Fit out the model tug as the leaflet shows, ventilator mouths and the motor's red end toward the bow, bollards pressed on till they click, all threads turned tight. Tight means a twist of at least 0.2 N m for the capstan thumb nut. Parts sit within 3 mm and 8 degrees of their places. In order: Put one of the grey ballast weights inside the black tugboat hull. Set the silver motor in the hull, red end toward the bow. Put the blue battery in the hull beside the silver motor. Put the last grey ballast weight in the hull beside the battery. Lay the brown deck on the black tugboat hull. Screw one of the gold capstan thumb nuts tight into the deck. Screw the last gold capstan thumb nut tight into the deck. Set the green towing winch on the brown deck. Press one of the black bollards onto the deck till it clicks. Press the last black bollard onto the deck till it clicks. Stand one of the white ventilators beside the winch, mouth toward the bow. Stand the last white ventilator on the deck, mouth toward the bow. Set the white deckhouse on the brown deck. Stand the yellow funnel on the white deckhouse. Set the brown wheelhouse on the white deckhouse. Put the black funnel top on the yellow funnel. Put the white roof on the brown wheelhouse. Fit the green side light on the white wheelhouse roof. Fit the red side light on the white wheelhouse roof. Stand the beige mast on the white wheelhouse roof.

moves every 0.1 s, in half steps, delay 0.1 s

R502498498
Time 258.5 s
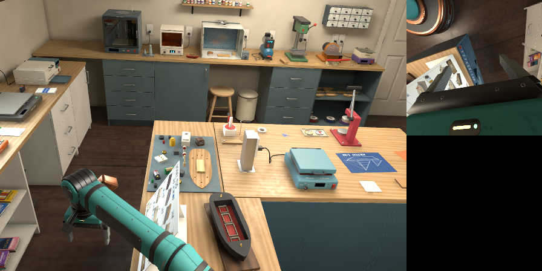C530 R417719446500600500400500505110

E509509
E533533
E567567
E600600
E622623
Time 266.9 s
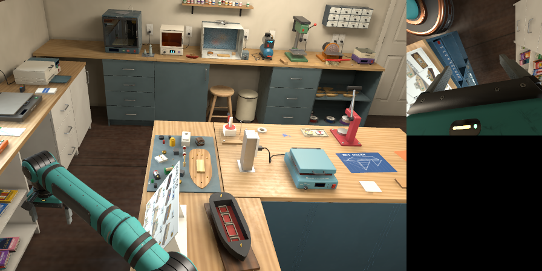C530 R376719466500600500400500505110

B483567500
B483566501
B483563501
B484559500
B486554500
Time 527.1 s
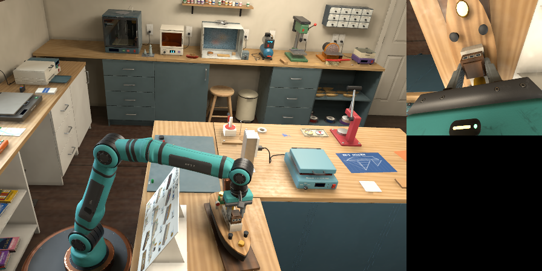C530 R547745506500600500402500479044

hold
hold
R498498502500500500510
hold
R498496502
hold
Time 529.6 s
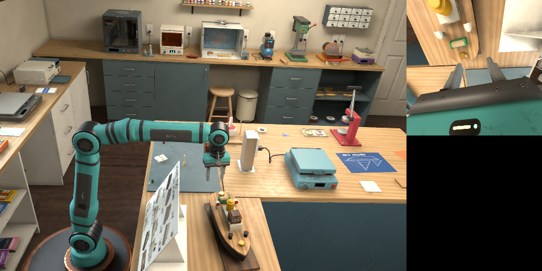C530 R525731553500600499402500479054

R429518646
R429520646
R429520646
R431524647
R431524647
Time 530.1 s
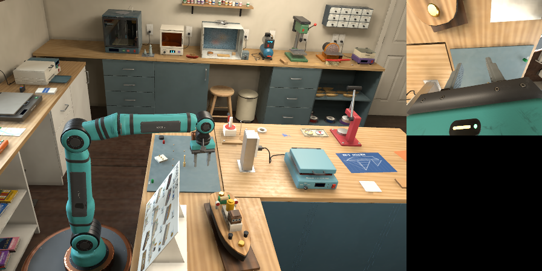C530 R511735584500600499402500479051

R431526647
R431526647
R431526647
R432528645
R432530645
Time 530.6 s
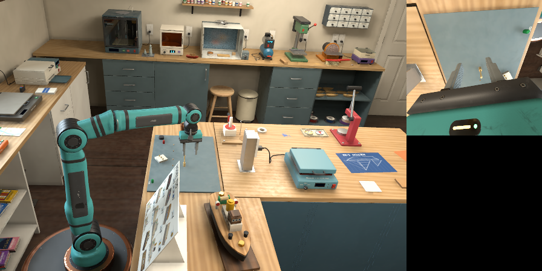C530 R496741615500600499402500479051

R432530645
R430532644
R430532644
R431534645
R432534645
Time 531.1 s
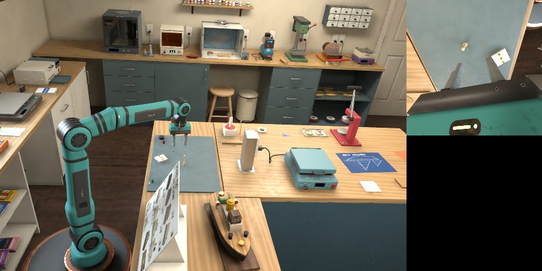C530 R481748649500600499402500479051

R433536645
R432536643
R434540643
R432540643
R434544643
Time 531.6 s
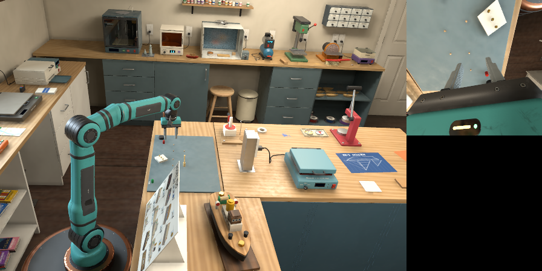C530 R466756680500600499402500479051

R435546639
R440548626
R447546609
R463542576
R478534546
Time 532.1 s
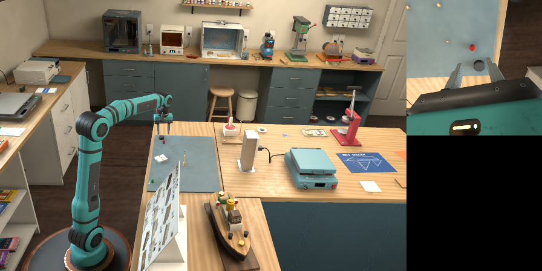C530 R454766707500600499402500479051

R489520522
R496508507
hold
hold
hold
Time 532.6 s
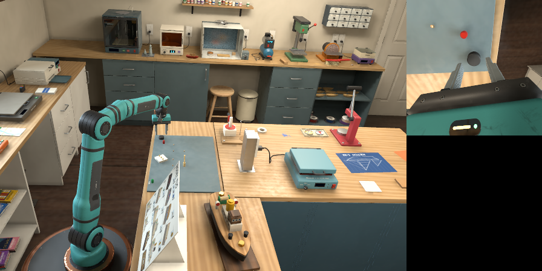C530 R452770711500600500402500479051

hold
hold
R499498496
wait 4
R498514498
R499528496
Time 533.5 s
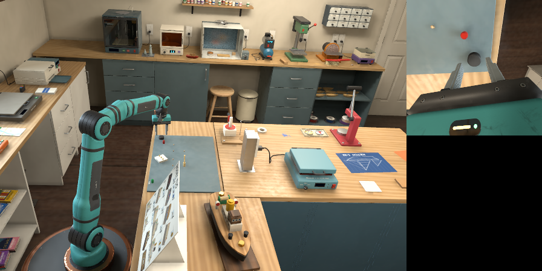C530 R452771711500600500402500479051

R499536496
R498532498
R497520497
hold
hold
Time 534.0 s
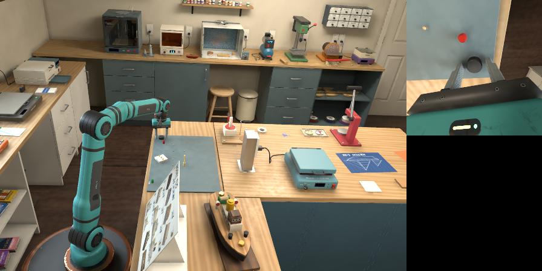C530 R452777710500600500402500479051

R498496498500500500478
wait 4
R498498500500500500495
hold
hold
R498484498
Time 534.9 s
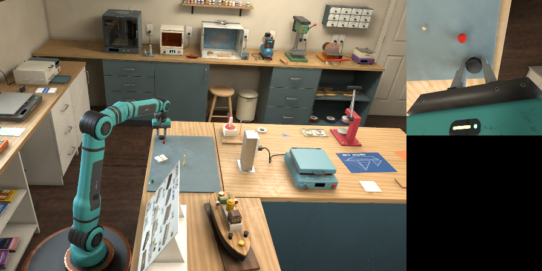C530 R452777710500600500402500479033

R501468494
R509444477
R520428453
R536420420
R548422392
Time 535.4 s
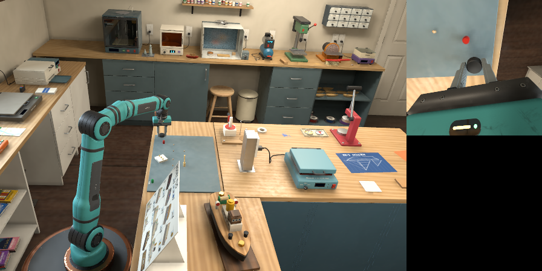C530 R454770708500600500402500479033

R559430372
R563438362
R566444359
R566448357
R567452355
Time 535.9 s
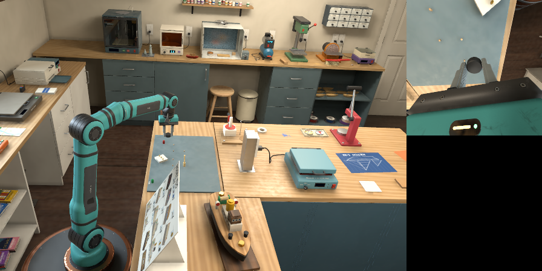C530 R466756682499600500402499479033

R569456353
R569460353
R569460353
R569462351
R569464351
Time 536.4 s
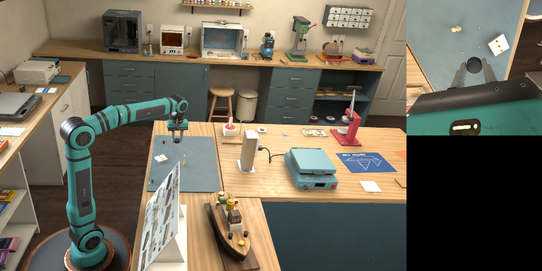C530 R482746648499600500402499479033

R569466351
R569468351
R569468351
R570470349
R570472349
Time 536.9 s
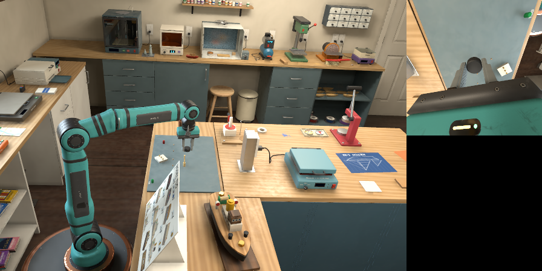C530 R497739617499600500402500479033

R570474349
R572474350498502498500
R572476350
R572476350
R571478349498500500500
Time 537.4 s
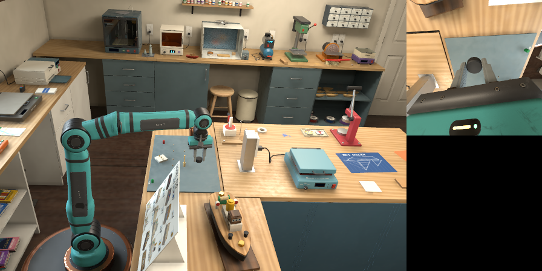C530 R511735589500600501402500479033

R570478351
R571482349
R571484349
R571486349
R573488350
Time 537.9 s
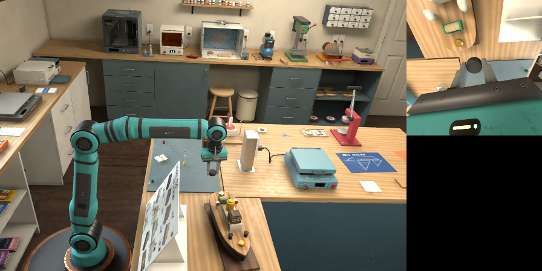C530 R528730554500600501402500479033

R570492353
R563500366
R555506385
R540514419
R525518452
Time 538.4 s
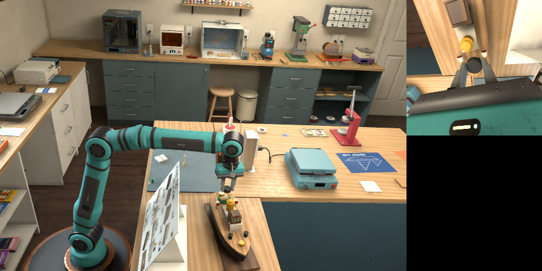C530 R541730526500600500402500479033

R508514479
R501506494
hold
hold
hold
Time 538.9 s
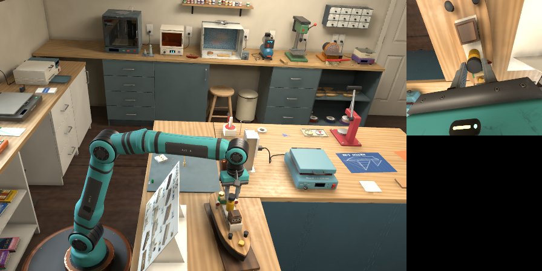C530 R543732521500600500402500479033

hold
R497498503
hold
hold
R499498504
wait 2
R498496502
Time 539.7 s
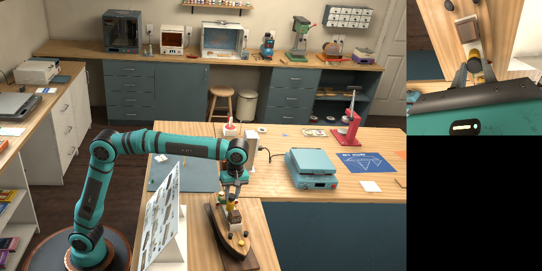C530 R544733522500600500402500479033

hold
R498502502
R498508502
R498512502
R498512502
R498512500
R498512500
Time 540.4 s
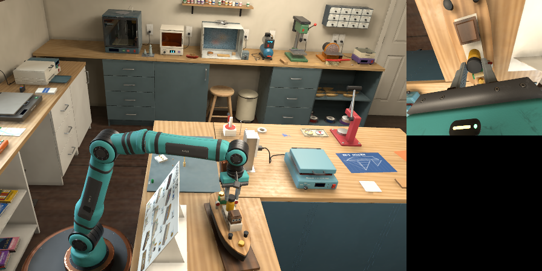C530 R544734522500600500402500479033

R498512502
R498510502
R498506502
R498502502
hold
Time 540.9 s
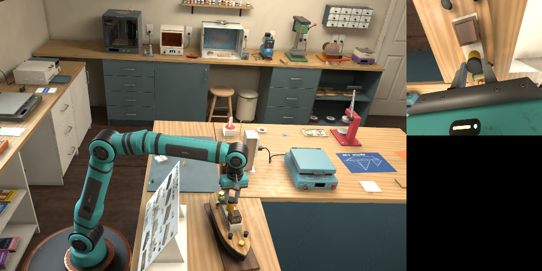C530 R544737522500600500402500479033

hold
R498500502500500500510
R498498502
hold
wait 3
R498480502
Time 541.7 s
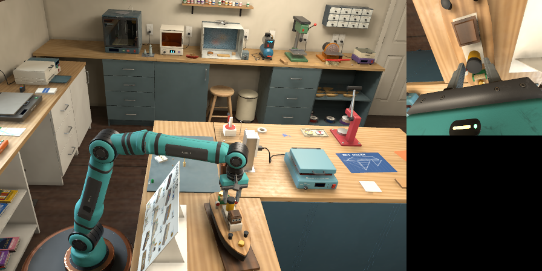C530 R544737522500600500402500479043

R497466503
R489458514
R479462530
R459472559500504500500
R441480588500508500503
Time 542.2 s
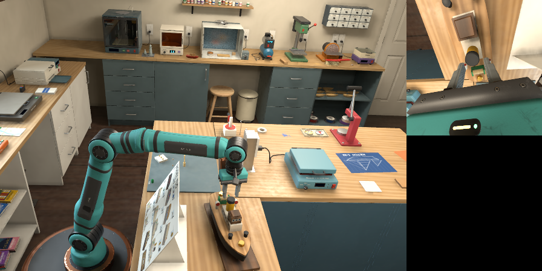C530 R541731526500600500402500480043

R424490613500516500500
R415498626500522500503
R411506633500528500500
R410510633500532500505
R410514635502536500500
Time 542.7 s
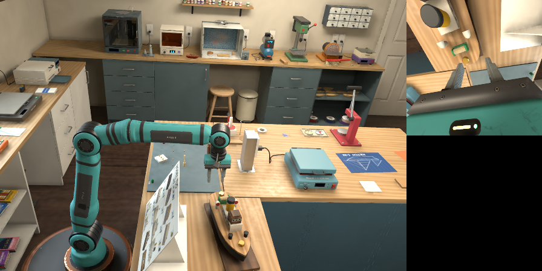C530 R524731552500600499400500496054

R411516635502538500505
R410520633502540500500
R411520631502542500504
R412522629502542500500
R415524627502542500505
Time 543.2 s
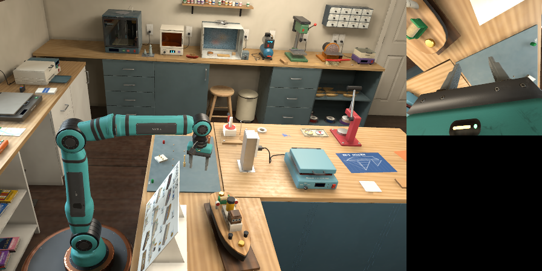C530 R507735577500600499403500522063

R413526626502542499500
R414528627502544499503
R412532630503544501500
R412534631503544501500
R413536631503542501500
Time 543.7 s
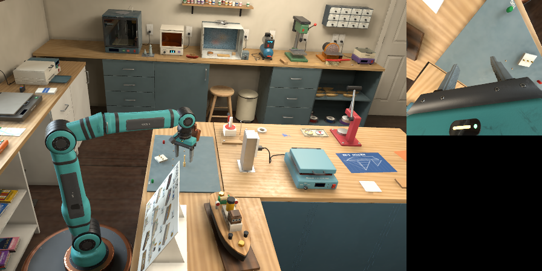C530 R489741604500600499414501552071

R413540630502540499500
R412544630502538499500
R412548629501536502500
R415556626501532501500
R419564622501528501500
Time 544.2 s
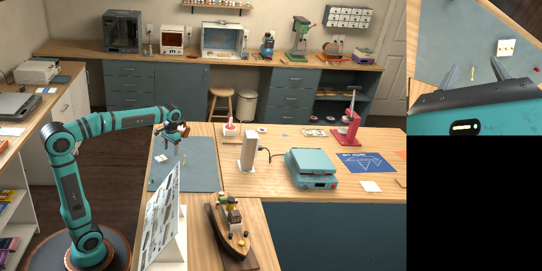C530 R469752635500600499434501575071

R428572607503520500500
R440574588503514500500
R459568557
R479554532502504501500
R492532511
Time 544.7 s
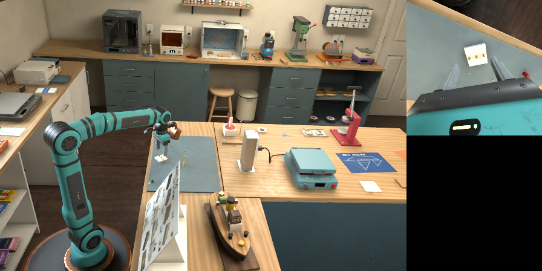C530 R457767652500600499442501582071

hold
R498502499
hold
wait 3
R498498496
hold
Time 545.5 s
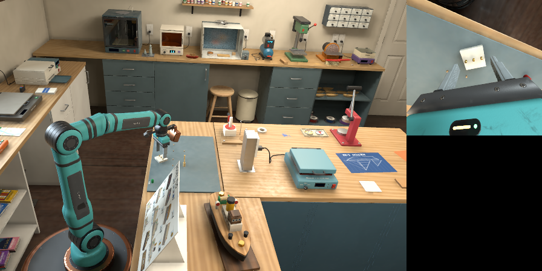C530 R457769652500600500443500582071

hold
R498496496
hold
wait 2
R498510499
R498522499
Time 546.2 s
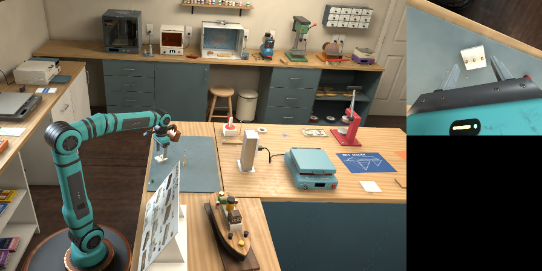C530 R457769652500600500443500582071

R498534499
R498536499
R498532499
R497526498
hold
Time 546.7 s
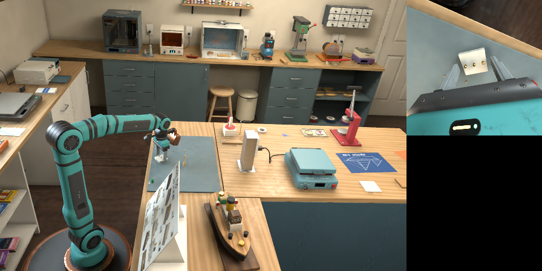C530 R457776652500600500443500582071

hold
hold
R500498497500500500480
hold
hold
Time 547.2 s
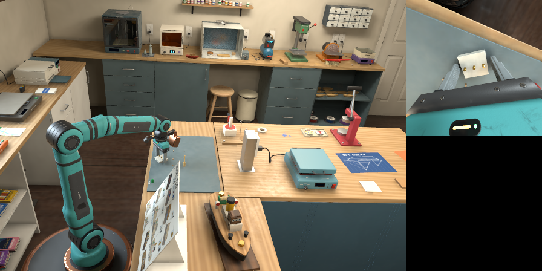C530 R457777652500600500443500582055

R498498499
hold
R498498499500500500495
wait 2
R498484499
R501468496
R507444483
R518428464
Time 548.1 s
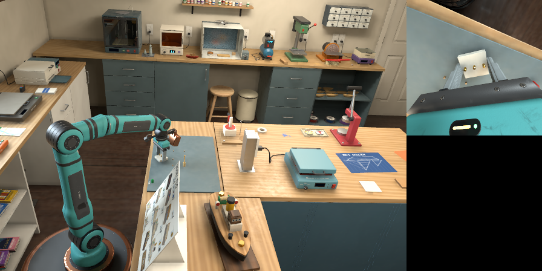C530 R458773651500600500443500582055

R536416435
R554412409
R566418388
R572424380
R574432374
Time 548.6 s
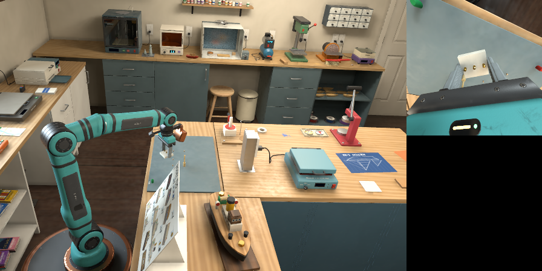C530 R469756633499600501443499582055

R576436370
R577442369
R577446369
R578450367498498499500
R580452365498494499500
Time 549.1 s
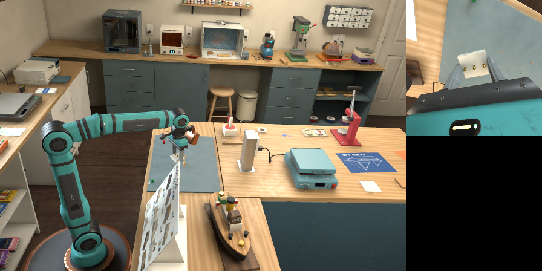C530 R485744606499600501443499582055

R580454365498482499500
R581456366498470499500
R580460368498460499500
R579464368498452499500
R578466368499446499500
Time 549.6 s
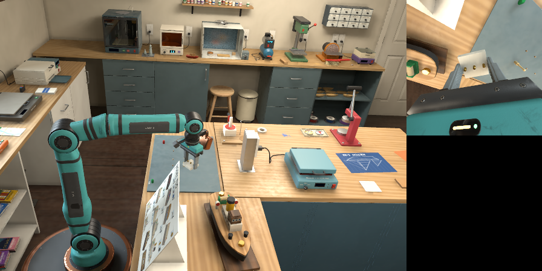C530 R501736581500600501429499570055

R581468366497440500500
R581468363497438500500
R583472363497436499500
R584474362499434498500
R584478362499434498500
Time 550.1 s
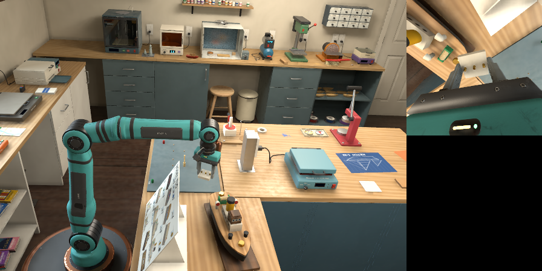C530 R518729552500600501406500533055

R584482360498438499500
R583488362498442500500
R583496363498448500500
R582506365498456500500
R572520378498468500500
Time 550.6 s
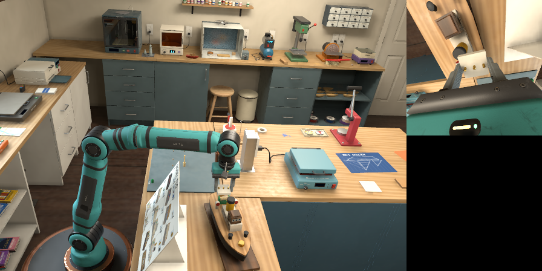C530 R538727520500600501401500487055

R559534399498480500500
R538540434
R521540466
R507526487
hold
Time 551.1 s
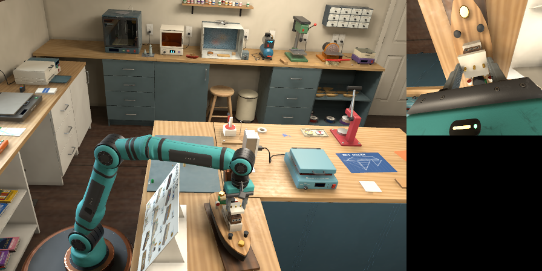C530 R547734506500600500402500479055

R498502502
hold
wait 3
R497496505
hold
R499496506
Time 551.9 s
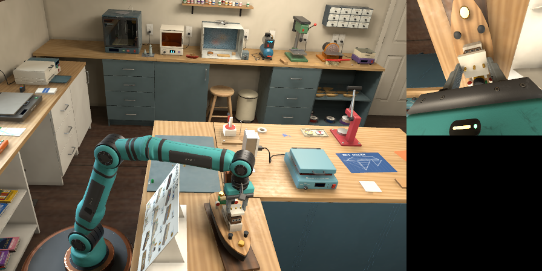C530 R547735506500600500402500479055

hold
hold
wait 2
R496500501
R498506502
R498510502
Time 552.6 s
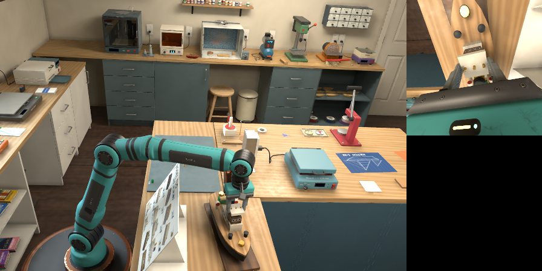C530 R547736506500600500402500479055

R498512502
R498512502
R498510502
R498510502
R498510502
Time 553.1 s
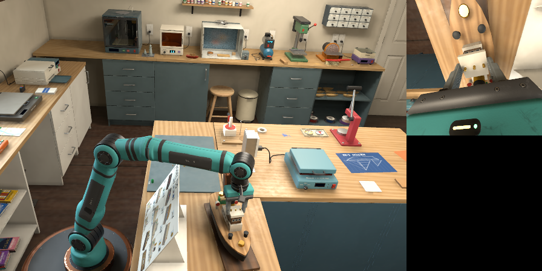C530 R547738506500600500402500479055

hold
R498502502
hold
hold
R498498502500500500510
hold
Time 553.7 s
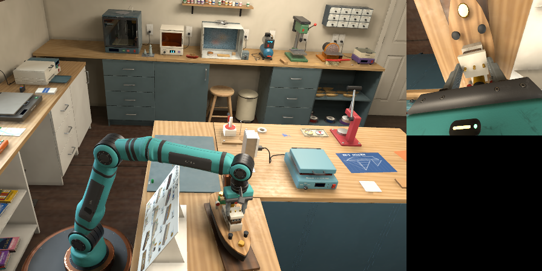C530 R547740506500600500402500479057

hold
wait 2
R499496504
hold
hold
R498496502
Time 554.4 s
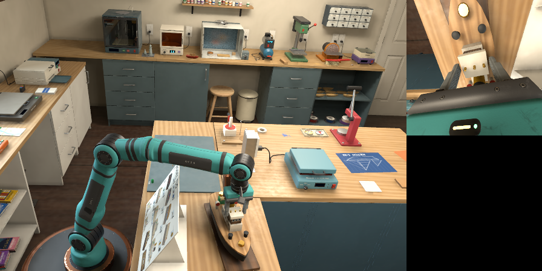C530 R547740506500600500402500479065

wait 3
R498480502
R497462503
R496450507
R493450515
R483454539
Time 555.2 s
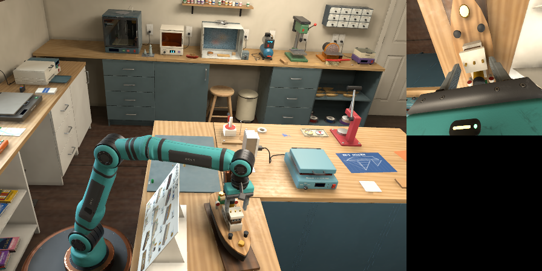C530 R547734507500600500402500479065

R471460567500502500497
R455468601
R440476624500504500496
R427482634500506500500
R419488636500508500494
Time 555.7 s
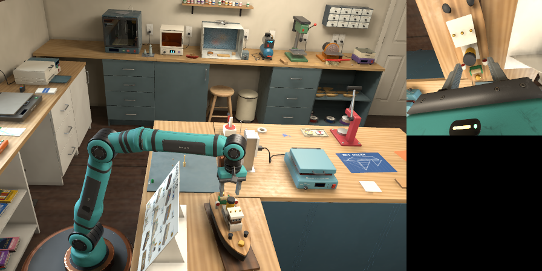C530 R537727527500600500402500481058

R413494632500508500500
R407500629502508500494
R402504623502508500500
R396506619502508500494
R392512616502510500500
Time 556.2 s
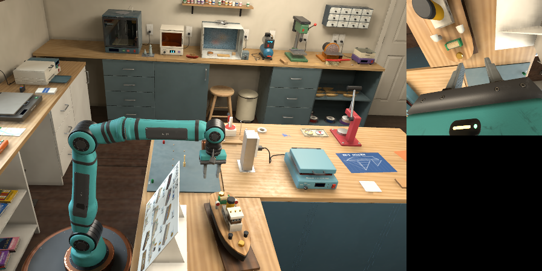C530 R518727554500600499401500487040

R388516610502510500495
R387520603502510500500
R386524595502510500496
R384530590502510500500
R379534585502510500500
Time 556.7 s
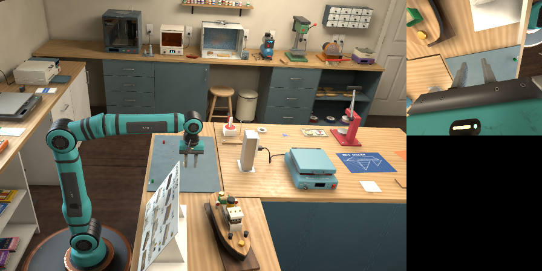C530 R494732576500600500400500494031

R379540581500508500500
R379548575500508500500
R378558568502508500500
R377570561502508500500
R382584553502508500500
